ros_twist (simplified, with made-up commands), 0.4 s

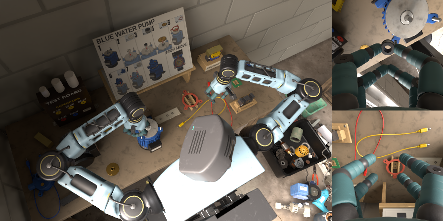R 342 -292 1022, 0 0 -100, 0 100 0, 35, tips 19 -25 131, 19 26 131, -19 25 131, -19 -25 131. L 349 102 1041, -1 2 -100, -57 -82 -1, 14, tips 19 15 128, 19 -15 129, -19 -4 125, -19 5 125. Base. Camera -33 219 2009, 38 -25 -89, -48 -87 4

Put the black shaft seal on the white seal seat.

right_twist: {linear: {x: 0.000, y: -0.002, z: -0.001}, angular: {x: 0.01, y: 0.00, z: 0.00}}
right_gripper: {position: 0.035}
right_thumb: {thumb_x: 0.000, thumb_y: 0.000, thumb_z: 0.000}
right_index: {index_x: 0.000, index_y: 0.000, index_z: 0.000}
right_middle: {middle_x: 0.000, middle_y: 0.000, middle_z: 0.000}
right_ring: {ring_x: 0.000, ring_y: 0.000, ring_z: 0.000}
left_twist: {linear: {x: 0.015, y: -0.080, z: -0.046}, angular: {x: -0.01, y: -0.01, z: -0.32}}
left_gripper: {position: 0.000}
left_thumb: {thumb_x: 0.000, thumb_y: 0.000, thumb_z: 0.000}
left_index: {index_x: 0.000, index_y: 0.000, index_z: 0.000}
left_middle: {middle_x: 0.000, middle_y: 0.000, middle_z: 0.000}
left_ring: {ring_x: 0.000, ring_y: 0.000, ring_z: 0.000}
cmd_vel: {linear: {x: 0.000, y: 0.000}, angular: {z: 0.000}}
